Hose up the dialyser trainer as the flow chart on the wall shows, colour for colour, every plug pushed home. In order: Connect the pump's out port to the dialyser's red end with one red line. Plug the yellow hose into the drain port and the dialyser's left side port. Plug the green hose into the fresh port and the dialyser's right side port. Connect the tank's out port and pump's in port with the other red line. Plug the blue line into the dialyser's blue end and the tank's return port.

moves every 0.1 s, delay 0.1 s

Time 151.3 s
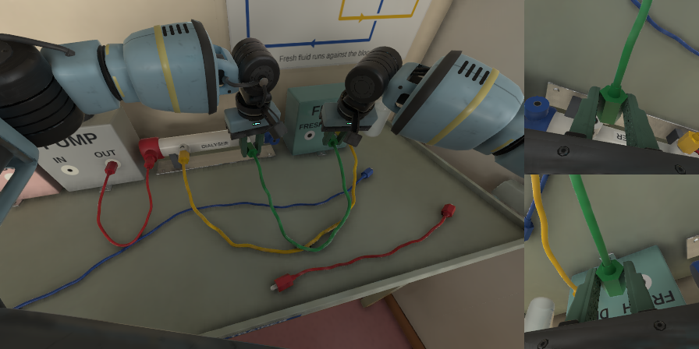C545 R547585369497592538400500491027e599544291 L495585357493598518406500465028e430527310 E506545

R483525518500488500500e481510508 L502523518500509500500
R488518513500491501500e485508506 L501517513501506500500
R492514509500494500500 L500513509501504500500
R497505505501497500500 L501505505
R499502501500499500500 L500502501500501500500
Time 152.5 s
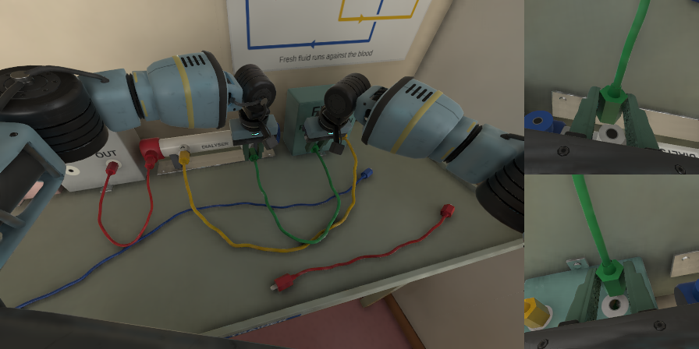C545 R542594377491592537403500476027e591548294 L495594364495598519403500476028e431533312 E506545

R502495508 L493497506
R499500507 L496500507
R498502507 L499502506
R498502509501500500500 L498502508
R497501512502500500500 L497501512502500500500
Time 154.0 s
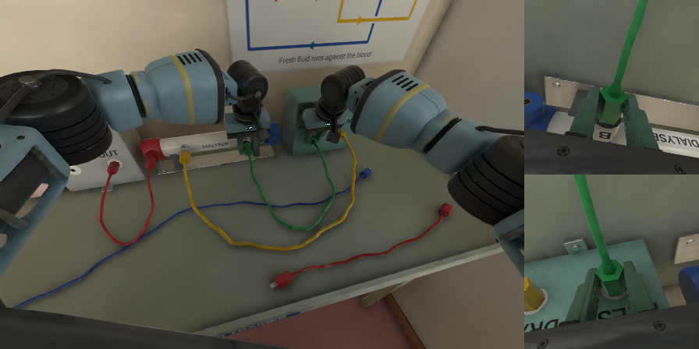C545 R541593384491592538403500476027e584548297 L491593370495598518403499476028e433534313 E506545

R500501502
L499500504
hold
R500501502500500500518 L499500505502500500500
L499500507
L498501510503500500500
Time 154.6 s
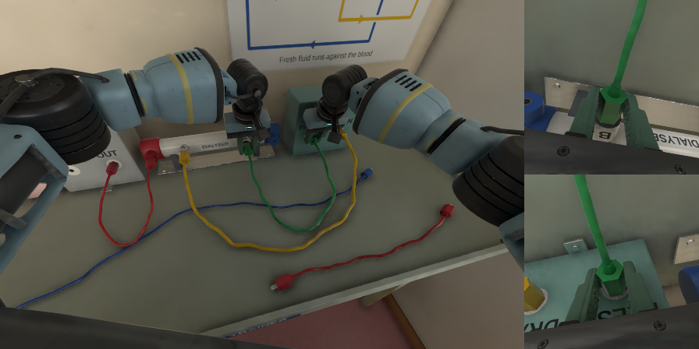C545 R541593384491592538403500476027e584548297 L491593370495598518403499476028e433534313 E506545

L497501515505500500500
L496501518505500501500
L496501519
L496501519505500500500
hold
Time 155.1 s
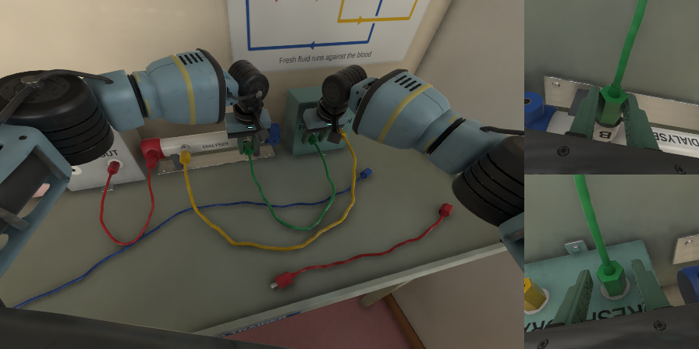C545 R541592384491592538403500476045e584548298 L491593371494598519403498476028e434535314 E506545

L497500512503500499500
L499500504501500499500
L501499500500500499500
hold
L501499500500500499500
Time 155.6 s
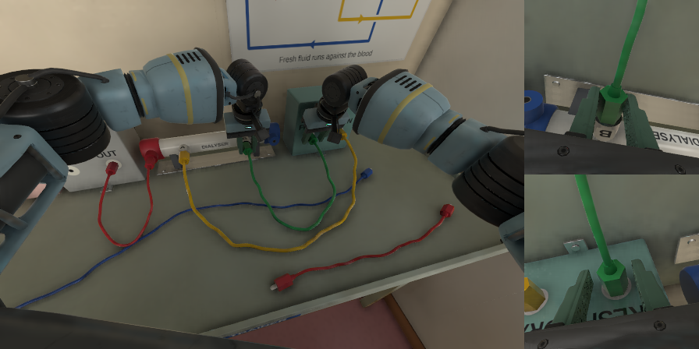C545 R541593384491592538403500476045e584548296 L491593370495598519403499476028e433534312 E506545

hold
hold
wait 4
L501499499500500499518
hold
hold
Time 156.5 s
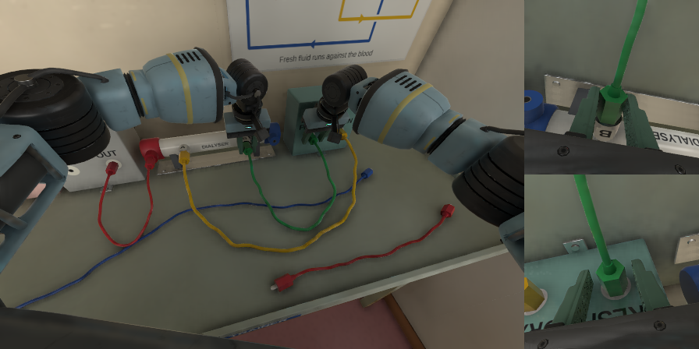C545 R541593384491592538403500476045e584548296 L491593370495598519403500476036e432534312 E506545

hold
R499497500500501500500 L499497500500499500500
R500490499500502500500 L499491500500496500500
R503481496500505500500 L501483496500492500500
R509474492500508500500 L503477490501487501500
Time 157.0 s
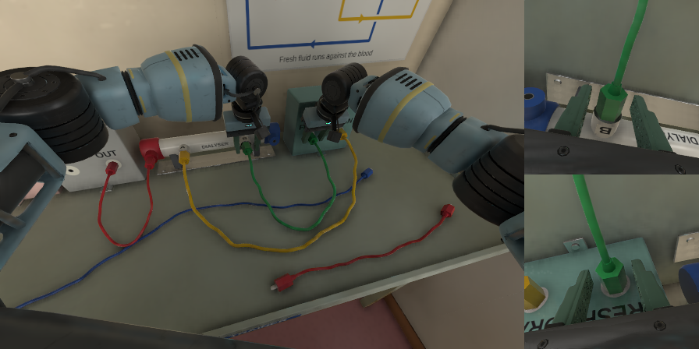C545 R541590383491592538402500478045e585546296 L491590370495598519404500472046e433532312 E506545

R518476486499510500493e519484494 L505476481501483501493
R528482480499511500500 L507481472501482501500
R535490476499512500500 L509488465501481501500
R537497474499512500500 L510495461502481501500
R538500474499511500500 L511498460501482501500
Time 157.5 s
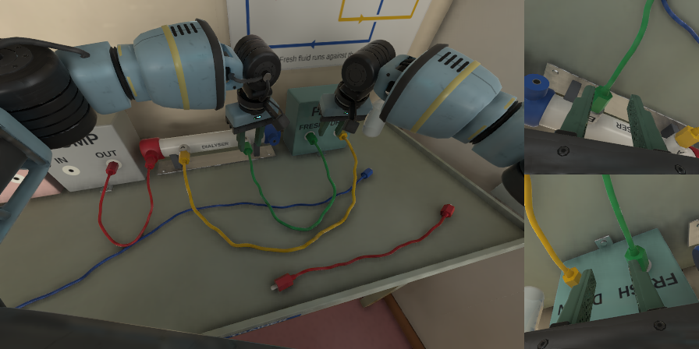C545 R555580374499593538400500498038e601542290 L495581356487597518417500444039e432525310 E506545

R537500475499511500500 L510500461501482501500e506490498
R537500475499511500500e532498479 L511499461501481501500e508489497
R538500474499511500500e531497477 L511500459500481501500e510491498
R537499474499511500500e529499476 L511499460500482501500
R537500474499512500500e527500475 L511500460501482502500
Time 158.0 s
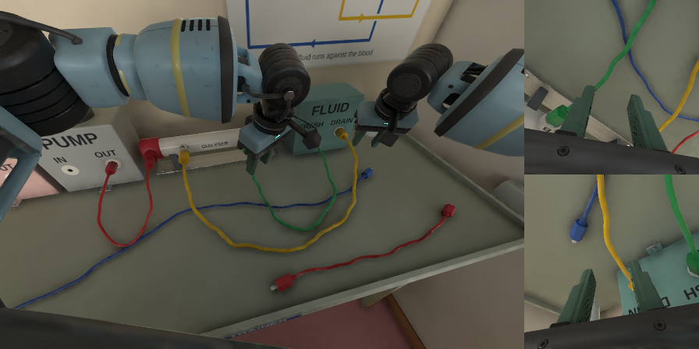C545 R575580360507593537402500518038e618541278 L500580334480597515441500419039e436519309 E506545

R537500474499512500500 L510499460501481502500
R538499475499511500500 L511499460500481501500
R538501474499511500500 L511500460500481501500
R537500474499511500500 L511499460500482502500
R537500474499511500500 L511499460500482502500
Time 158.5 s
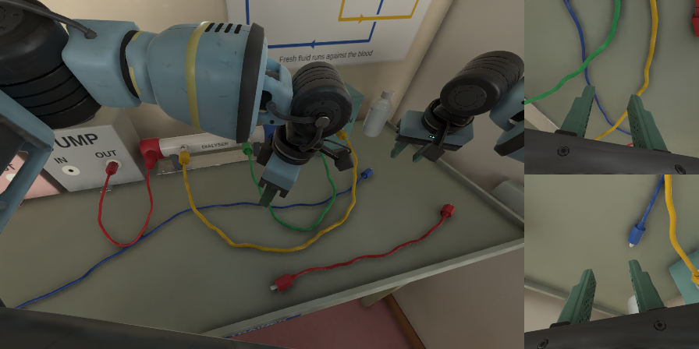C545 R595580346514593533408500539038e631542264 L506580313473596508472500404039e445516307 E506545

R537500474499511500500 L511500460500481502500
R537501474499511500500e517499470 L511501460500481502500
R537502474500512501500e516498469 L511504460500482501500e519493494
R533510476500512501500 L510512464500482501500e519500496
R527522480499511500500 L508523472500481502500e517507499
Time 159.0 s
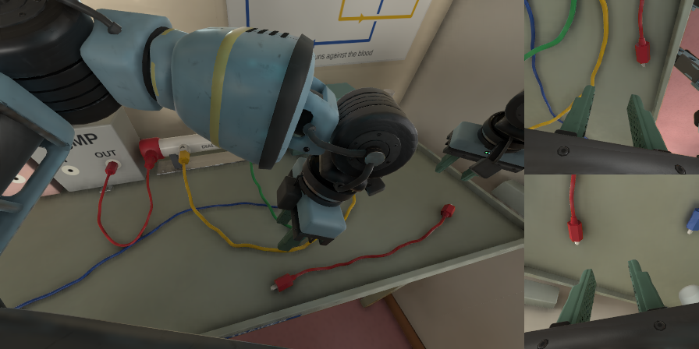C545 R615581332520594529418499558038e640543248 L512581291469595499505500400039e455514305 E506545

R519532487499511500500 L505531482499481502500
R509534494499511500500 L502532492499482501500
R503529498500510500500 L500528497499484501500
R500522500500508500500 L499521499499486501500
R500513500500506500500 L500512499500491501500
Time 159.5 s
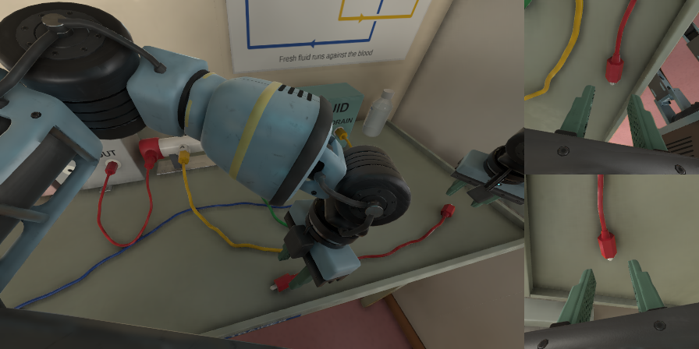C545 R622596327525594524431500572038e641547245 L514596284468594487537500407039e459521307 E506545

R500506500 L501505500500496500500
hold
hold
hold
hold
hold
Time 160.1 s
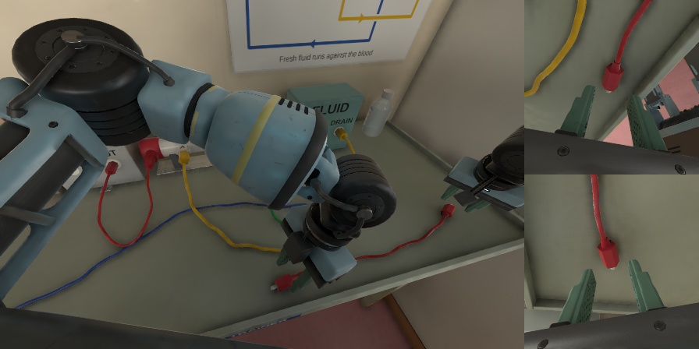C545 R622599327526594523434500575038e641548245 L514598284469594485542500409039e459522307 E506545

L499500500
hold
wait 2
R501509499 L500510500
R502519499 L499521501
R502523500 L499525500
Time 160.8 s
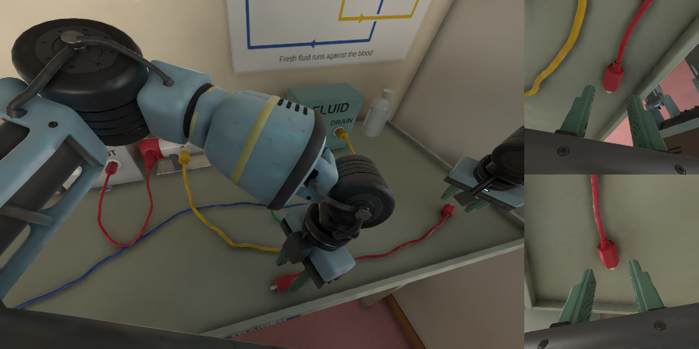C545 R622601327526594523434500575038e641549245 L514601284469594485542500409039e459525308 E506545

R501520500500501500500 L500522500
R499513500 L500513500
R500506500 L500506500
hold
hold
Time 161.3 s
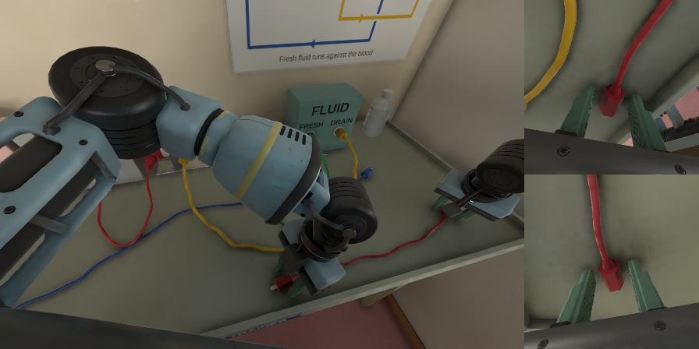C545 R622608327526594522434500576038e641551245 L514609284469594485542500409039e460528308 E506545

R500500500500500500461 L500500500500500500461
hold
hold
hold
hold
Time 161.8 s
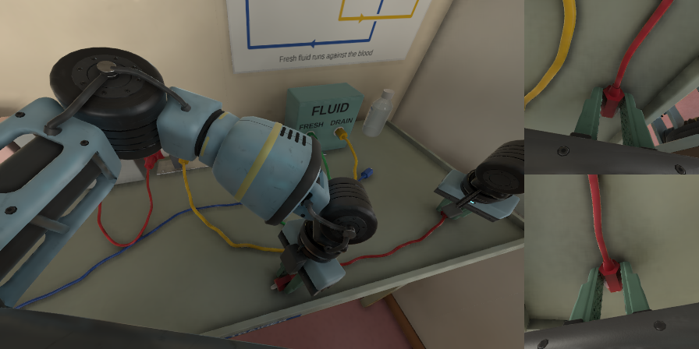C545 R622608327526594522435500576021e641551245 L514609284469594485542500409021e460528308 E506545

hold
R500490500 L500491500
R500479500 L500480500
R500466500e501487499 L500469500
R500457500 L500461500
R500453500 L500457500
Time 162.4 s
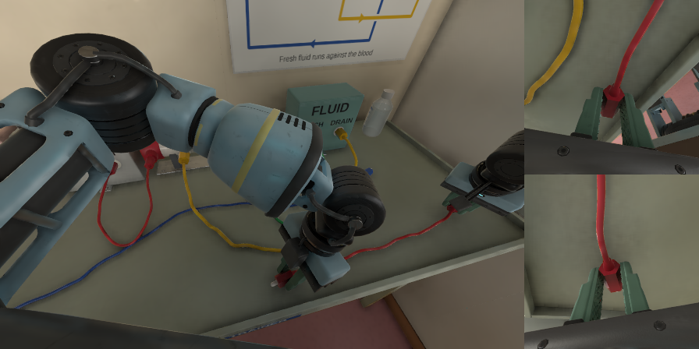C545 R622598327526594523434500576021e641546245 L514599284469594485542500409021e458522307 E506545

R499454500 L500457500e494476493
R497454500 L500458500e495476492
R494456499 L501459500
R488468495 L500465500
R484480494 L500472500
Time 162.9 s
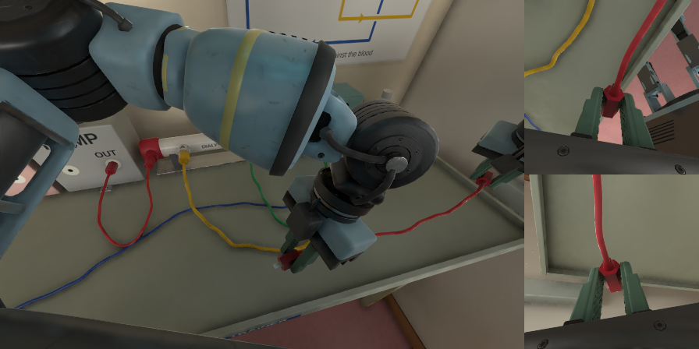C545 R621573326526594523434500576021e640540248 L514576284469594485542500409021e455510303 E506545

R489492496 L500485500
R496498499
hold
hold
hold
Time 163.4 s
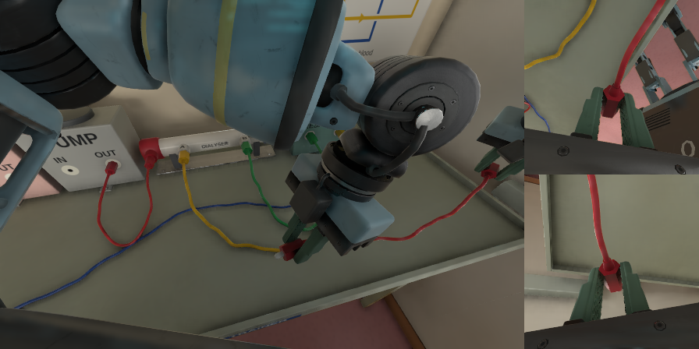C545 R617570324526594522434500575021e640540249 L514571284469594485542500409021e454509303 E506545

hold
B500502501
B499505504
B498509509
B497514514
B496518518
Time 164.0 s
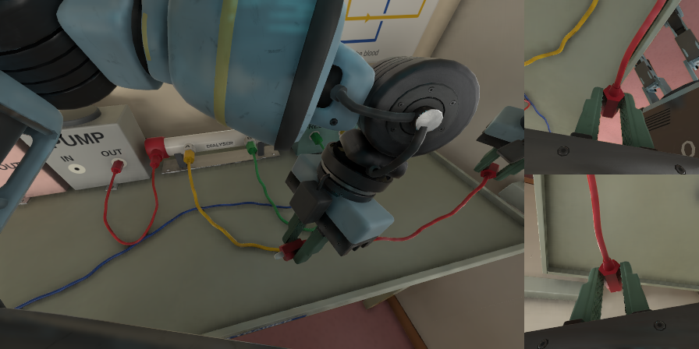C545 R616570324526594522434500575021e639540249 L513571284469594485542500409021e454509303 E506545

B496522522
B495526526
B494530529
B493532531
B493534533
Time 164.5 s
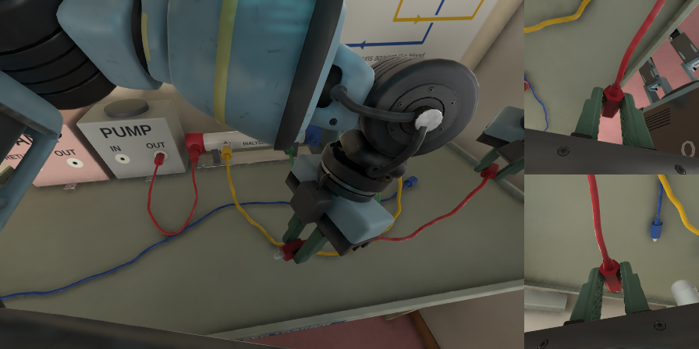C545 R617570324526594522434500575021e640540248 L514571284469594485542500409021e454509302 E506545

B493536535
B492537536
B492537537
B492537537
B492536536
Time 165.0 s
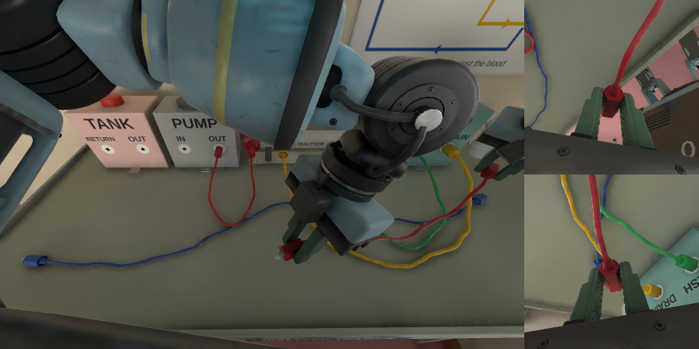C545 R617570324526594522434500576021e640540249 L514571284469594485542500409021e454509303 E506545

B492535535
B493533532
B494531530
B495527527
B495523523
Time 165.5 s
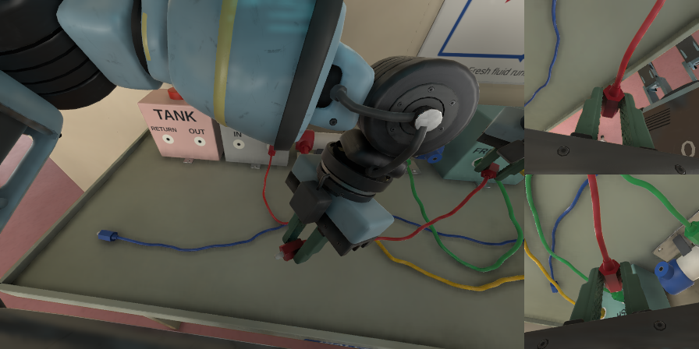C545 R617570324526594522434500576021e640540248 L514571284469594485542500409021e455509302 E507545

B496520519
B497516515
B498511511
B499506507
hold
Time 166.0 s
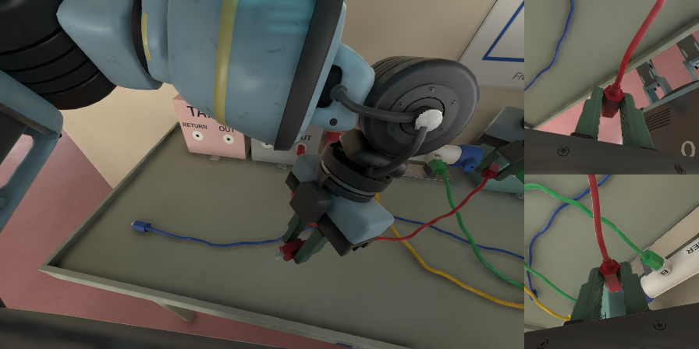C545 R617570324526594522434500576021e640540248 L514571284469594485542500409021e455509303 E507545

hold
hold
hold
hold
R494500502500499500500 L497500504500503500500
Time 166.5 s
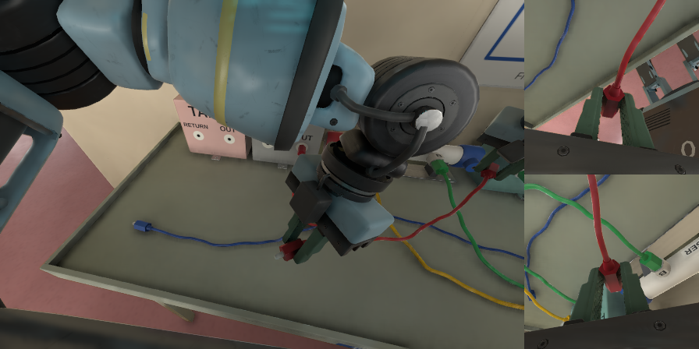C545 R617570324526594522434500575021e640540249 L514571284469594485542500409021e454509302 E506545

R488501503500498500500 L495500509501507500500
R481502505501496501500 L491502515501512500500
R475502508501495501500 L488503519501516500500
R469503509501494501500 L485504523502519501500
R464504510501494502500 L484504526502519501500
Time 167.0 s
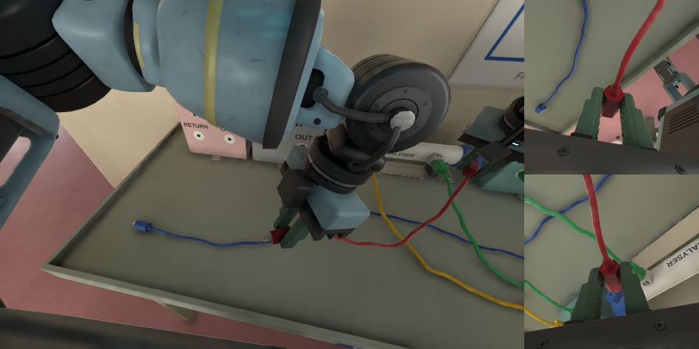C545 R605571328523594525429498570021e637540254 L508572292466594495519502402021e450510304 E506545

R463505511501494502500 L483505527502519500500
R463505511501494502500e488498520 L483506527502519500500
R463505510501495501500 L483506527502519500500
R464505510501495501500 L484505526501518500500
R464505510501494502500 L484505526501518499500e480503502
